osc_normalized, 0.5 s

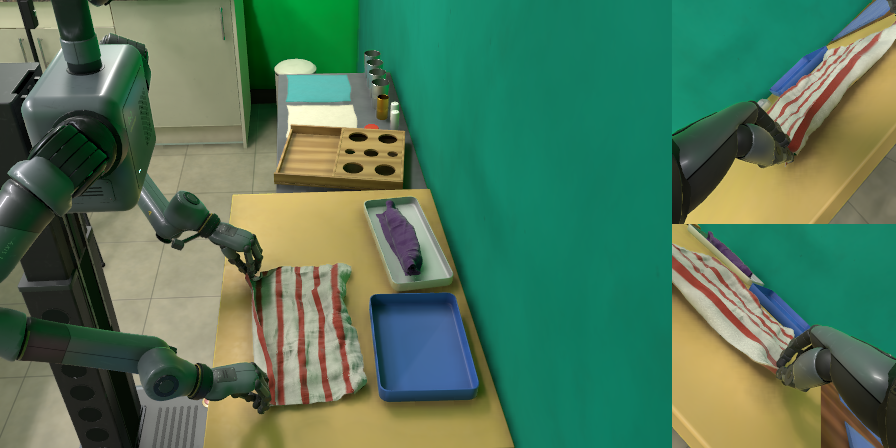R 336 -355 36, 31 7 -95, 92 24 32, 0, tips 19 49 121, 25 65 124, 6 45 124, -13 52 121. L 316 34 36, 30 -9 -95, -90 30 -31, 0, tips 16 -40 125, 24 -52 125, 6 -52 126, -13 -48 121. Base. Camera 425 -1170 1077, 7 80 -60, 100 -8 1

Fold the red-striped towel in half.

[-0.050, 0.001, -0.051, -0.001, 0.017, 0.001, 1.00, 0.000, 0.000, 0.000, 0.000, 0.000, 0.000, 0.000, 0.000, 0.000, 0.000, 0.000, 0.000, -0.057, 0.004, -0.057, -0.004, 0.005, -0.001, 1.00, 0.000, 0.000, 0.000, 0.000, 0.000, 0.000, 0.000, 0.000, 0.000, 0.000, 0.000, 0.000, 0.000, 0.000, 0.000]
